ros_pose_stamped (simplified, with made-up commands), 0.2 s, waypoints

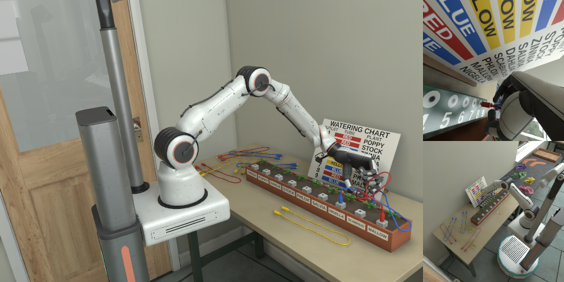R 731 -164 871, -30 -69 -66, 92 -40 0, 10, tips 24 45 155, 25 89 157, 9 62 105, -14 57 94, -30 55 85. Base. Camera -246 -1044 1558, 36 87 -33, 91 -41 -10
pose: {position: {x: 0.7308, y: -0.1639, z: 0.8708}, orientation: {x: 0.763, y: 0.500, z: -0.344, w: 0.224}}
gripper: {position: 0.0097}
thumb: {thumb_x: 0.0244, thumb_y: 0.0446, thumb_z: 0.1549}
index: {index_x: 0.0247, index_y: 0.0892, index_z: 0.1567}
middle: {middle_x: 0.0090, middle_y: 0.0620, middle_z: 0.1052}
ring: {ring_x: -0.0141, ring_y: 0.0568, ring_z: 0.0939}
little: {little_x: -0.0300, little_y: 0.0551, little_z: 0.0847}
base: {forward: 0.0000, left: 0.0000, turn_left: 0.000}

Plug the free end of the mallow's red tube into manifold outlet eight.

pose: {position: {x: 0.7306, y: -0.1639, z: 0.8706}, orientation: {x: 0.763, y: 0.499, z: -0.344, w: 0.224}}
gripper: {position: 0.0029}
thumb: {thumb_x: 0.0244, thumb_y: 0.0496, thumb_z: 0.1549}
index: {index_x: 0.0257, index_y: 0.0842, index_z: 0.1567}
middle: {middle_x: 0.0089, middle_y: 0.0623, middle_z: 0.1056}
ring: {ring_x: -0.0141, ring_y: 0.0569, ring_z: 0.0939}
little: {little_x: -0.0296, little_y: 0.0551, little_z: 0.0847}
base: {forward: 0.0000, left: 0.0002, turn_left: 0.000}
